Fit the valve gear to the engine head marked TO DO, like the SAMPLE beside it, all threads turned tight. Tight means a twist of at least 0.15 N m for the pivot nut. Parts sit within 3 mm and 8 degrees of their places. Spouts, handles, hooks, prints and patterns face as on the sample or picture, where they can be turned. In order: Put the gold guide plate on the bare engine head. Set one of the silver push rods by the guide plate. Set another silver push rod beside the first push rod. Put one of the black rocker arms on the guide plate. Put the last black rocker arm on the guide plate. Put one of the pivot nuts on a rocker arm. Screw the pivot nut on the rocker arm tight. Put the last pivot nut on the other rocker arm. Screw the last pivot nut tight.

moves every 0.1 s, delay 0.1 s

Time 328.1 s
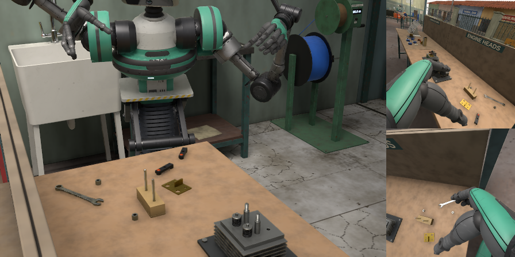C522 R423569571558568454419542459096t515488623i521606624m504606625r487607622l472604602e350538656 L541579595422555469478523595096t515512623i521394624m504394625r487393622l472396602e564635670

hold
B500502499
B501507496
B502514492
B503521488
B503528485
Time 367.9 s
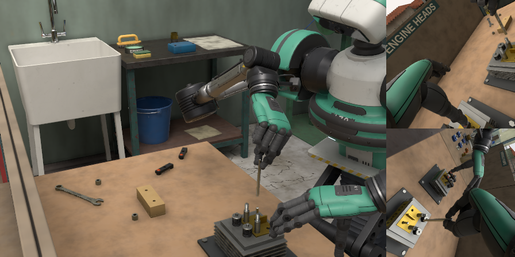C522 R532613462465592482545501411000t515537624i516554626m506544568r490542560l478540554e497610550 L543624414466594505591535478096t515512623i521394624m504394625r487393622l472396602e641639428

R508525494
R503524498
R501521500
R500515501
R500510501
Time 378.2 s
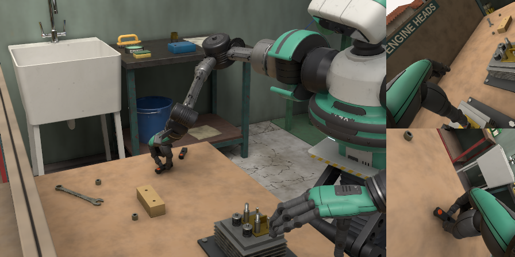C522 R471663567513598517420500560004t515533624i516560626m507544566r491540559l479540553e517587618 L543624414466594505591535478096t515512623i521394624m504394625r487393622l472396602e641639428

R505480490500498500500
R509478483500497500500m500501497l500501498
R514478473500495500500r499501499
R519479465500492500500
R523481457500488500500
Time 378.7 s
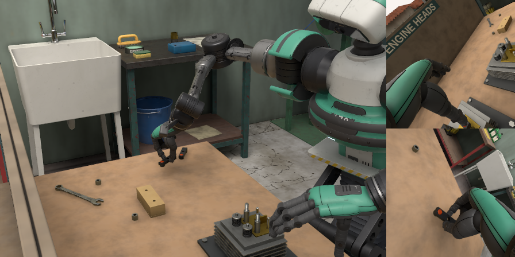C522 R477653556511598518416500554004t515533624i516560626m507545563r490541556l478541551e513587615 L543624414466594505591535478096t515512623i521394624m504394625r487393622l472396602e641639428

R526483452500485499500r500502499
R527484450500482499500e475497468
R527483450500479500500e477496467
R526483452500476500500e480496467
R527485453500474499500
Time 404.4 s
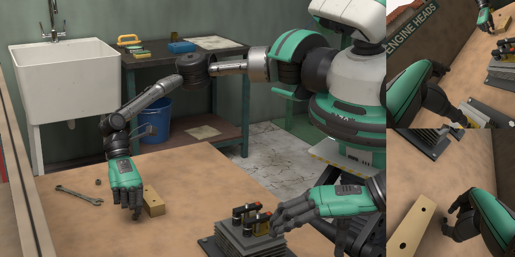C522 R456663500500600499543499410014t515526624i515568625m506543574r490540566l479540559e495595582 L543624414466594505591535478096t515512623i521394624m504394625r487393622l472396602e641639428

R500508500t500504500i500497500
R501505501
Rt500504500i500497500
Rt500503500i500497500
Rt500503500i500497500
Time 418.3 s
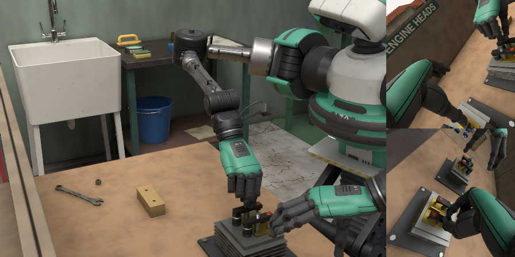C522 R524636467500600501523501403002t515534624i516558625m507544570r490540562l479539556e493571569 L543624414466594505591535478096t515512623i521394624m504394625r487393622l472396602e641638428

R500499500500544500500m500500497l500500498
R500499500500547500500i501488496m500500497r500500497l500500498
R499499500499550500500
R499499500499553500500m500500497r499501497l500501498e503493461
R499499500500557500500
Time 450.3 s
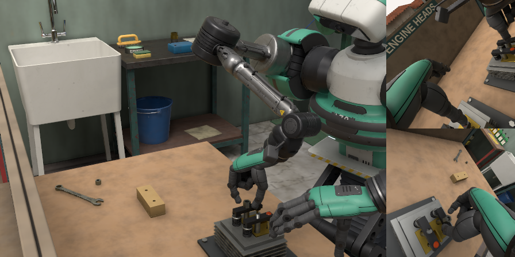C522 R523637467500600500410500543013t515527624i515567625m506543572r490540563l478539557e508559525 L543624414466594505591535478096t515512623i521394624m504394625r487393622l472396602e641639428

R499499500500447500500m500500502r500500502e487485533
R500499500500446500500r500500502l500500502
R500499500500446500500e484493543
R500499500500446500500l500500501
R500499499499445500500e484504551
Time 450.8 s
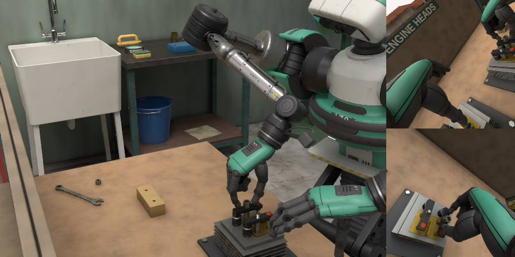C522 R523637467500600501412501452013t515527624i515567625m506543574r490540566l478539559e501555544 L543624414466594505591535478096t515512623i521394624m504394625r487393622l472396602e641639428

R500500500499445500500
R500500500500446500500e490508547
R500500500500448499500e496503537
R500499499500454499500e501496523
R500499499499460499500
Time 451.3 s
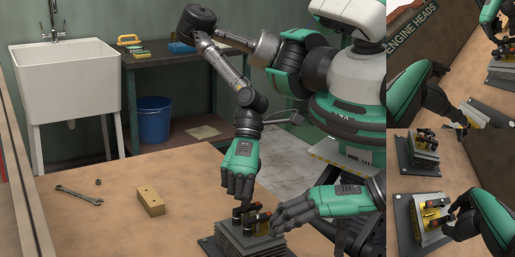C522 R524637467500600501478501403013t515527624i515567625m506543574r490540566l478539559e497557562 L543624414466594505591535478096t515512623i521394624m504394625r487393622l472396602e641639428

R500499499499463500500e495514510
R499499499499464500500e489534508
R499500500500464500500e486547506 Le499501500
R499501501500462499500t500503500i500497500e489548498
R500500500500457500500t500505500i500496500
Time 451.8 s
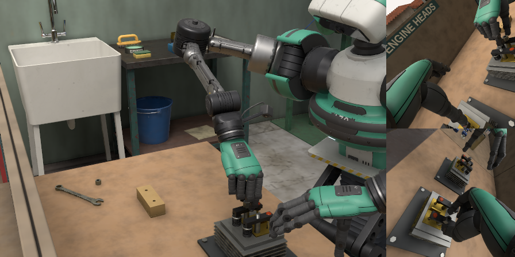C522 R524637467500600500547500412012t515528624i515566625m506543574r490540566l478539559e493572567 L543624414466594505591535478096t515512623i521394624m504394625r487393622l472396602e641639428

R501500500500453500500i500496500
R502500500500458500500t500504500i500496500
R501499500499470500500t500504500i500495500
R501500500499491500500t500499500i501495500
R500500500500511500500i501495500
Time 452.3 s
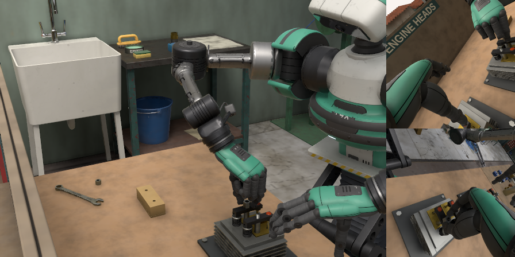C522 R524637467501600500587499451005t515531625i516559625m506543574r490540566l478539559e492581558 L543624414466594505591535478096t515512623i521394624m504394625r487393622l472396602e641639428

R499500500501532500500i501495500e500486520
R499500500500545500500t500504499i500497499
R499499500499547500500t501510498i501493497m500500498r500501498l500500499e504471523
R499499501499543500500t501514496i502488495m500500497r500500497l501500497
R499499501500540500500i502487495m500500497r500500497
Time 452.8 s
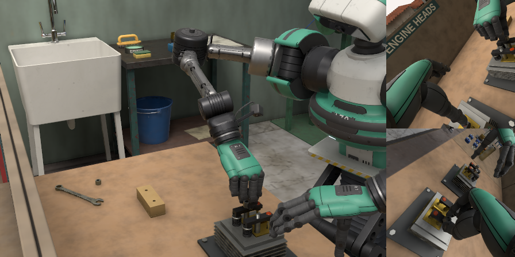C522 R524637467500600500538500407003t515533624i516558625m506543573r490540564l479539558e493570568 L543624414466594505591535478096t515512623i521394624m504394625r487393622l472396602e641639428

R500499501500539500500m500500497r500500497l501501497e502490502
R501500500500539500500m500500497r500500497e498507498 Le499502500
R500500500500542500500m500500497r500500497l500500498e496516491
R499499501500548500500m500500497r500500497l500500498
R500499501500553500500
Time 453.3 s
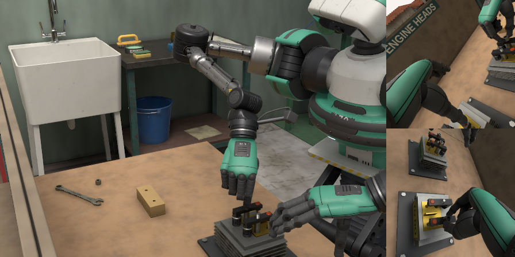C522 R523637467501600500467501406003t515533624i516558625m507544568r490540560l479540554e493571565 L543624414466594505591535478096t515512623i521394624m504394625r487393622l472396602e640639428

R500499501500555500500i502488496m500500497r500501497l500501498e504495455
R500500501500555500500
R500500501501555500500i502487495m500500497l500501498e514491444
R500499501501555500500r499501499
R501499501501555501500e520489451
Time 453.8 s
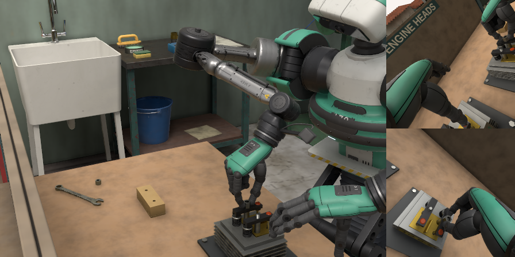C522 R523637467501600500404501473003t515533624i516557625m507544564r490541557l478541551e497569541 L543624414466594505591535478096t515512623i521394624m504394625r487393622l472396602e640639428

R501500501501555500500m500501499r499501499l500501499e526479455
R501499502501555500500e526480462
R501499502500550500500t500507498i501493498e520492471
R501499501500538500500t500501500i500499500m500499501l500499501e515494480
R501499501500524500500t500499500i500501500r500500501
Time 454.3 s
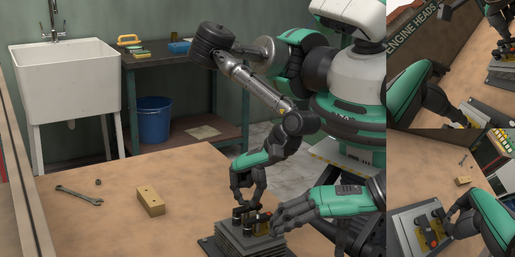C522 R523637468500600500417500556004t515532624i516558625m507544563r490542556l478542551e507562524 L543624414466594505591535478096t515512623i521394624m504394625r487393622l472396602e640639428

R501499501500512500500t500498500i500501500
Rt500498500i500502500
Rt500498500i500502500
Rt500496500i499507499m500500502r500500502l501499502
Rt500497500i499506500m500498504l501499504
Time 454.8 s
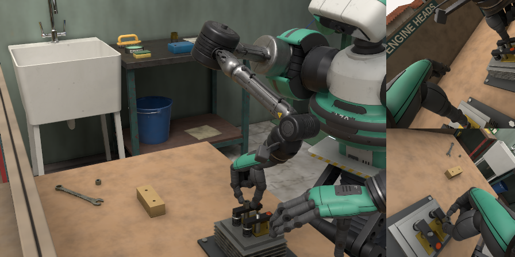C522 R524637468500600500424500565008t515529624i516561626m507544564r490542557l478541552e508562522 L543624414466594505591535478096t515512623i521394624m504394625r487393622l472396602e640639428

Rm500500507r500499506l501499503
R500500500500497500500t500501500i500501500r500499504l501498503
R500500500500490500500t500501500i500499500m499500503r500500504l501499503
R499499500500482500500m499500502r500500502
R499499500500471500500m500500502r500500502l500500502e496488513
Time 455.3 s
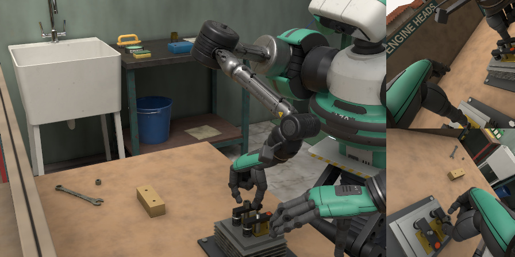C522 R523637468500600500416500554012t515528624i515566626m506543572r490541564l479539558e508562524 L543624414466594505591535478096t515512623i521394624m504394625r487393622l472396602e640639428

R499499499500463500500r500500502
R500499500500460500500m500501502l500500501
R500500500500460500500r500499501l500501501
R500500500500460500500e490492527
R500499499500461500500
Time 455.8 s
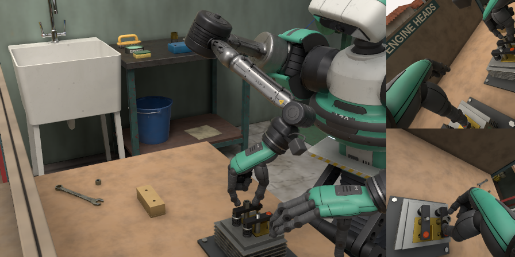C522 R523637467501600501401501489012t515528624i515566626m506544574r490540566l478539559e503557535 L543624414466594505591535478096t515512623i521394624m504394625r487393622l472396602e640639428

R500499500499467500500
R500500500499475500500
R500502500500487500500
R500502500
R501502500500500500500
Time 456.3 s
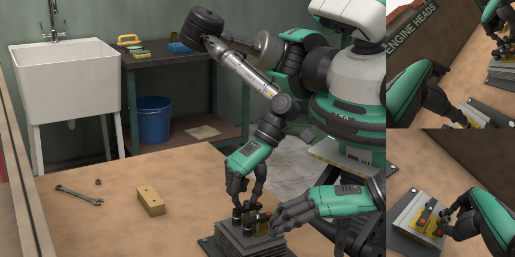C522 R523637467500600500411500454012t515528624i515566626m506544574r490540566l478539559e500557544 L543624414466594505591535478096t515512623i521394624m504394625r487393622l472396602e640639428

hold
hold
R500500500500494500500
R500499500500487500500
R499499501500484500500e496498517
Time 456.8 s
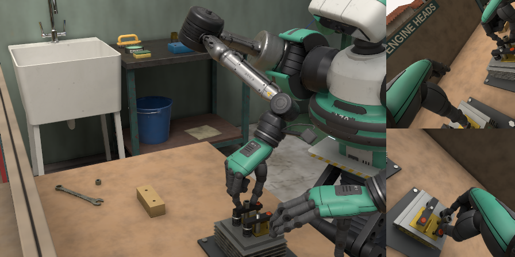C522 R523637467500600500415500447012t515528624i515566626m506544574r490540566l478539559e499557546 L543624414466594505591535478096t515512623i521394624m504394625r487393622l472396602e640639428

R499499501500485500500
R500499500500491500500
hold
hold
R500500500500496500500t500502500i500497500
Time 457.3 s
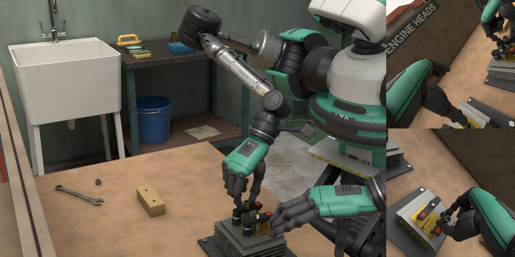C522 R523637467500600500423500436012t515528624i515566626m506544574r490540566l478539559e499556550 L543624414466594505591535478096t515512623i521394624m504394625r487393622l472396602e640639428

R500500500500492500500t500504500i500495500
R500500500500495500500t500504500i500494500
R500500500500500500500t500504500i500494500
R500500500500503500500t500499500i501494500
R500500500500504500500i501494500
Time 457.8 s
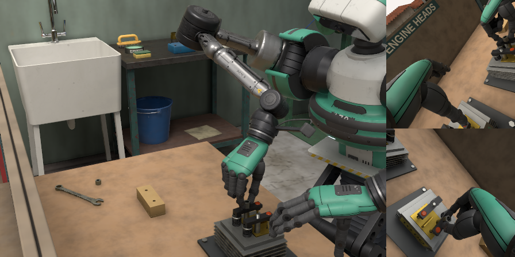C522 R523637467500600500427500432005t515531625i516559626m506544574r490540566l478539559e498557551 L543624414466594505591535478096t515512623i521394624m504394625r487393622l472396602e640639428

Rt501508498i501492497
Rt502523492i504479490m500500497r500501498l501500498
Rt504535485i507467481r500500497
Rt505537482i508465479m500500497r500500497l501500497
R501499500i508465479m500500497r500500497
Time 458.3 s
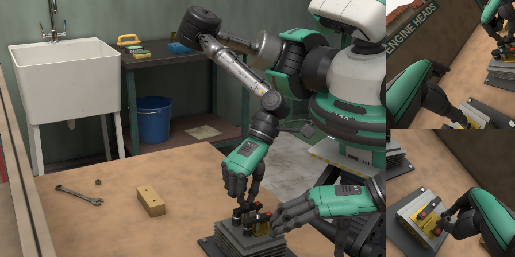C522 R523637467500600500425500434002t515533624i516556625m506544571r490540563l479539557e498557551 L543624414466594505591535478096t515512623i521394624m504394625r487393622l472396602e640639428

Rm500500497r500500497l501500498
Rm500500497r500500497l501501498
R501498500m500500497r500500497l500500498
Rm500500497l500500498
Rm500500497r500501497l500500498
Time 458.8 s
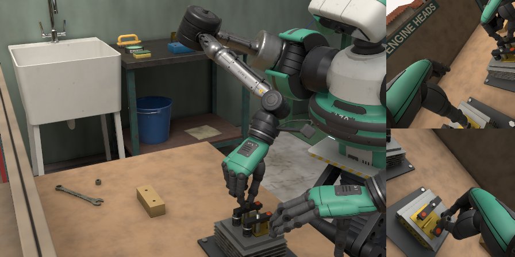C522 R523637467500600500425500434002t514534624i516556625m506544567r490540559l479540554e498557550 L543624414466594505591535478096t515512623i521394624m504394625r487393622l472396602e640639428

hold
Rm500500497l500501498
R501498500499504500500
R501498501499510500500t506536482m500501498r500501499l500501499
R501498501500515500500e505496486
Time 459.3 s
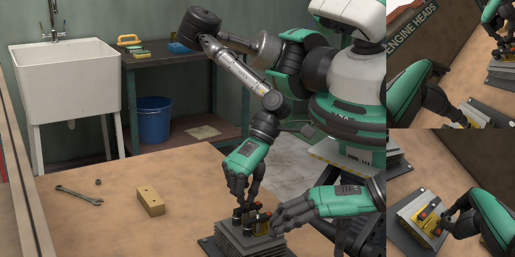C522 R523637467500600499421500438002t513534624i516556625m507545563r490541557l478541551e499557549 L543624414466594505591535478096t515512623i521394624m504394625r487393622l472396602e640639428

R501498501500517500500
R501498501500518500500r499502499l500501500
R501498501500518500500
R501498501500518500500
R501498501500518500500e507498484
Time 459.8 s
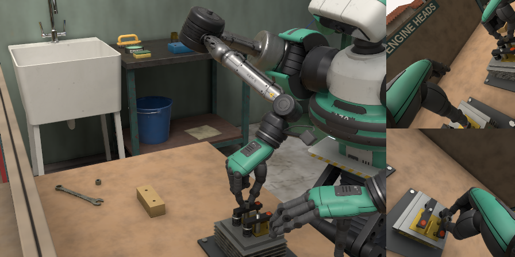C522 R523637467500600499406500465002t512534624i516556625m507545563r490543556l478542551e501557541 L543624414466594505591535478096t515512623i521394624m504394625r487393622l472396602e640639428

R501498501501517499500t510536482
R501498501501517499500
R501498502500518500500
R502498502500518500500
R502498501500517500500
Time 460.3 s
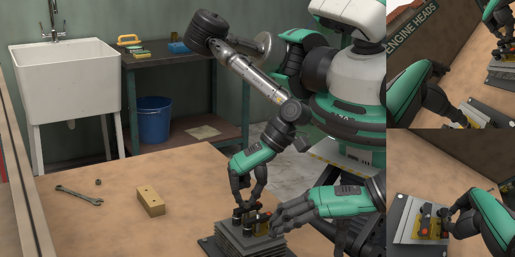C522 R523637467500600500400500496002t513534624i516556625m507545563r490543556l478542551e504557534 L542624414466594505591535478096t515512623i521394624m504394625r487393622l472396602e640639428

R502498501500517500500i508466480
R502498501500517500500e506502488
R502498501500518500500
R501498501500518500500
R501498501500517499500
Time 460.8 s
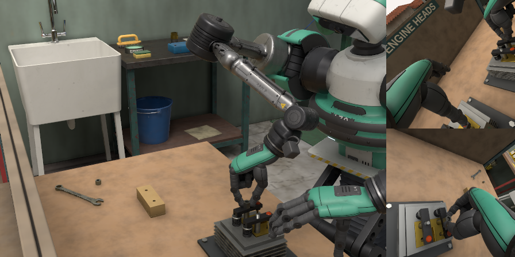C522 R523637467500600499403500526002t513534624i516556625m507545563r490543556l478542551e506559528 L542624414466594505591535478096t515512623i521394624m504394625r487393622l472396602e640639428

R502498501500517499500
R502498501500517500500e505502491
R502498500501518500500
R502498500500518500500
R502498500500518499500
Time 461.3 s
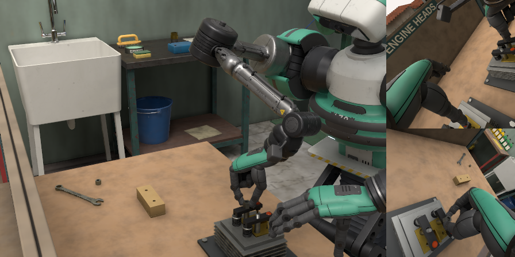C522 R523637468500600500416500554002t514534624i516557625m507545563r490543556l478542551e508562524 L543624414466594505591535478096t515512623i521394624m504394625r487393622l472396602e640639428

R502498501500517499500e504500493
R502498500500517500500e508493494
R502498500500517500500e508491495
R501498500500514500500
R501498500
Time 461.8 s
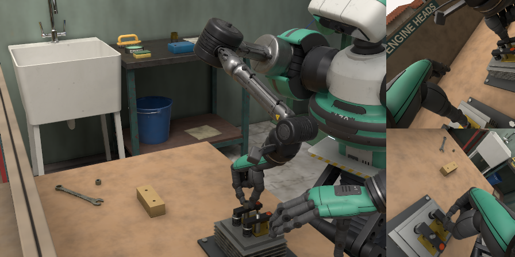C522 R524637468500600500435500576002t515534624i516556625m507545563r490543556l478542551e511560520 L543624414466594505591535478096t515512623i521394624m504394625r487393622l472396602e640639428

hold
hold
R502498500t504520493i504481492
Rt499500500i500499500
Rt500499500i497501500
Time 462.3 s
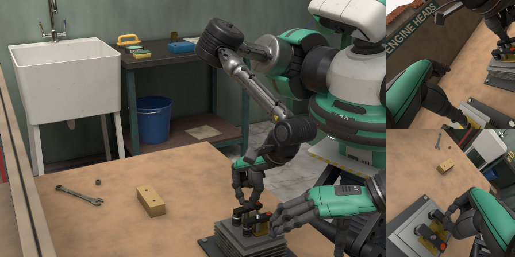C522 R524637468500600500436500577002t513534624i523557626m507545562r490543556l478542551e511561520 L543624414466594505591535478096t515512623i521394624m504394625r487393622l472396602e640639428

Rt502497500i494502499
Rt501498500i498500499
R501499500t501497500i499501499
Rt500495500i498505499m500499504r500498504l501498502
R500499500t500496500i498506499l500499503
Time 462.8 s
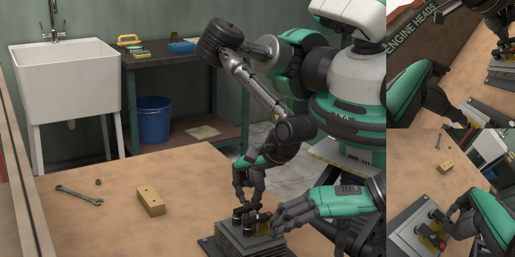C522 R524637468500600500436500577009t515530624i516562625m507545563r490543557l478542552e511560520 L543624414466594505591535478096t515512623i521394624m504394625r487393622l472396602e640639428

Rm500499508r500498507l501498505
Ri500502500m500500505l500499504
Ri500500501m500501504r500500504
Rm500500502r500500502l500500502
Rm500500502r500500502
R499500501i500499500m500500502l501500502
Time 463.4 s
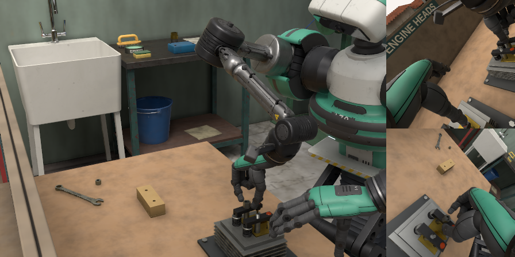C522 R524637468500600500436500577013t515527624i515567626m507544572r490541565l478540558e511560520 L543624414466594505591535478096t515512623i521394624m504394625r487393622l472396602e640639428

Rr500500501
Rm499500502r500500501
hold
Rl500499501
R500500500500496500500
R500500500500489500500
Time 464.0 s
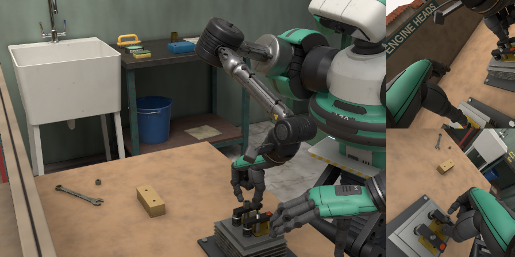C522 R524637468500600500436500577013t515527624i515567626m506544574r490541566l478539560e511560521 L543624414466594505591535478096t515512623i521394624m504394625r487393622l472396602e640639428

R500500500500477500500
R499499500499463500500
R499499500500454500500e492487520
R500499500500451501500
R500499500500451501500e489487529
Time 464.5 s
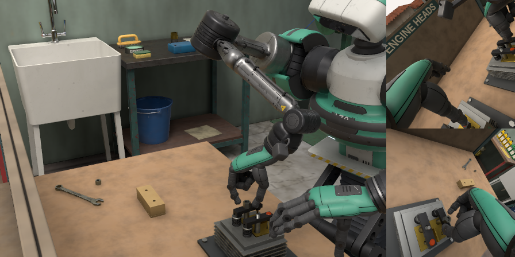C522 R523637467501600500405500531013t515527624i515567626m506544574r490540566l478539560e508557526 L543624414466594505591535478096t515512623i521394624m504394625r487393622l472396602e640639428

R500499500500450500500
R500500500500456500500
R500500500500465500500e489498529
R500500500500478500500
R500499500500490500500
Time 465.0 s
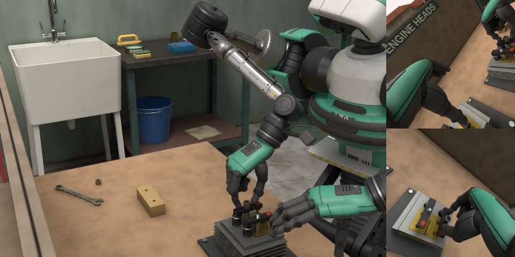C522 R523637467500600500410500456013t515527624i515567626m506544574r490540566l478539560e502553543 L543624414466594505591535478096t515512623i521394624m504394625r487393622l472396602e640639428

R500500500
R500500500499500500500
hold
hold
hold
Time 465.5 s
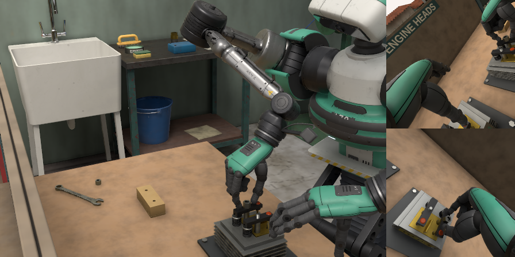C522 R523637467500600499411500454013t515527624i515567626m506544574r490540566l478539560e502553544 L543624414466594505591535478096t515512623i521394624m504394625r487393622l472396602e640639428

R500500500501497500500t500503501i500494500
R499500500501495500500
R499499500500497500500t500504500i500493499
R500499500500501500500t500506500i501493500
R500499500500504500500
R500500500500504500500t500501499i500499499
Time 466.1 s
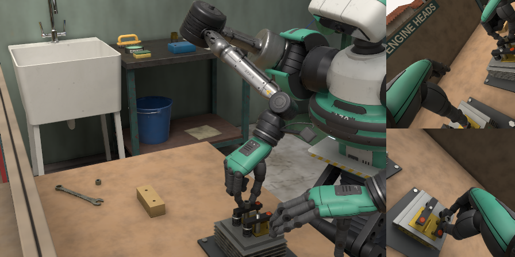C522 R523637467500600500413500452005t515531625i516559626m506544574r490540566l478539560e501553544 L543624414466594505591535478096t515512623i521394624m504394625r487393622l472396602e640639428

Rt502515495i503485494m500500498r500500499l501501498
Rt504529488i506473486m501500497r500500497
Rt505538481i507465479l501500497
Rm500500497r500500497l501500497
R501499500500501500500i507465479m500500497r500500497
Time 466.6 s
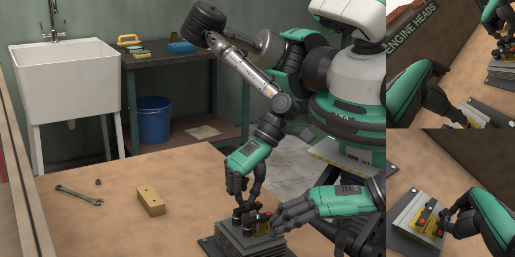C522 R523637467500600500411500454002t515534624i516556625m507544571r490540563l479539557e501554544 L543624414466594505591535478096t515512623i521394624m504394625r487393622l472396602e640639428

R501499500500507500500m500500497r500500497l501500498
R500499501500514500500i507465479m500500497r500500497l500500498e506498487
R500499501500517500500
R501499501500517500500t509536481m500500497r500501497l500500498
R501499501500517500500
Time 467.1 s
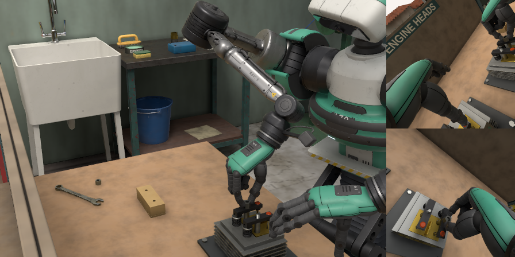C522 R523637467500600500405500468001t512534624i517556625m506544567r490540560l479539554e503553540 L543624414466594505591535478096t515512623i521394624m504394625r487393622l472396602e640639428

R500499501500518500500m500500497r500501498l500501498
R500499501500518500500
R501499501500518500500e507499487
R501499501500517500500t511536482m500501499r500501499l500501499
R501499501500517500500
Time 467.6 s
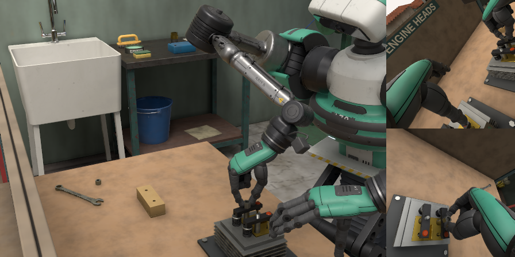C522 R523637467500600500400500502001t512534623i517556625m506544564r490541557l478540552e506554531 L543624414466594505591535478096t515512623i521394624m504394625r487393622l472396602e640639428

R501499501500517499500
R501499501500518499500
R501499501500518500500
R501499501500517500500
R501499500500517500500
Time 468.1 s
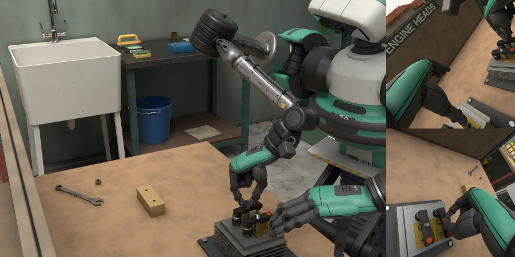C522 R523637468500600500405500533002t514534624i517556625m507545563r490542556l478541551e508557526 L543624414466594505591535478096t515512623i521394624m504394625r487393622l472396602e640639428

R501499500500517500500
R500499500500517500500
R500499500500517500500e505502492
R501499500500518500500
R501499500500518500500
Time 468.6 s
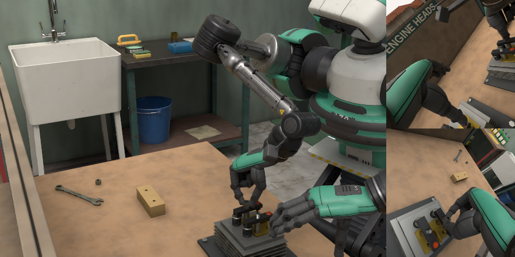C522 R523637468500600500419500559002t515534624i517556625m507545563r490542556l478541551e510559522 L543624414466594505591535478096t515512623i521394624m504394625r487393622l472396602e640639428

R500499500500517499500
R500499500500517500500e505498495
R501499500500517500500e511488494
R501499500500517500500e525471490
R501499500500517500500e532466489
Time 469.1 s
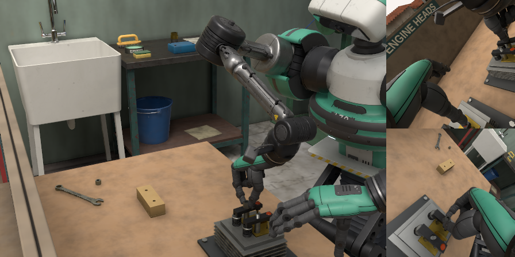C522 R524637468500600500441500581002t515534624i516556625m507545563r490542556l478541551e515555519 L543624414466594505591535478096t515512623i521394624m504394625r487393622l472396602e640639428

R500499500500517500500e532470490
R500499500499511500500
Re508494497
hold
hold
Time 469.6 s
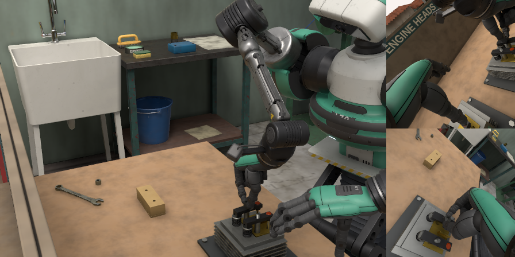C522 R524637468500600500458500591002t515534624i516556625m507545563r490542556l478541551e524547516 L543624414466594505591535478096t515512623i521394624m504394625r487393622l472396602e640639428

Rt506529488i505473487r500501499
Rt502510497i501490497r500501500
Rt500499500i500501500r500499500
R500498500t500499500r500499500
Rt500499500i500501500
Rt501498499i500501499
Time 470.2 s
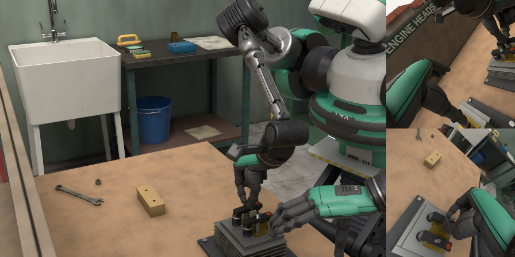C522 R524637468500600500457500590006t515531624i516559626m507545563r490542556l478541551e524547516 L543624414466594505591535478096t515512623i521394624m504394625r487393622l472396602e640639428

Rt501495499i500505499m500500502r500500502l500499501
Rt500495500i499507499m500501504r500500504l501498503
Rt500498501m500499505r500499507l501499505
Ri499503501m500498507
R500500500500499500500t500501500r499500503l500500502
